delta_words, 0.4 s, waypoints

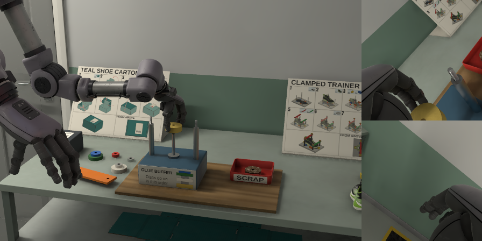R -242 373 800, 0 100 0, 97 0 -25, 96, tips 15 -12 123, 26 105 124, 5 106 125, -16 106 122, -40 102 103. L -24 561 1563, 0 100 -1, -57 0 -82, 46, tips 14 -15 125, 23 -76 126, 5 -75 125, -12 -43 56, -28 -40 50. Base. Camera 763, 0 33 94, 100 0 0

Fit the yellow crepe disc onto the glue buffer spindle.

R right 0 L down 10 tipaway 1 close 14t501485498i499507499m500508498r500501500l500501501 B500500500
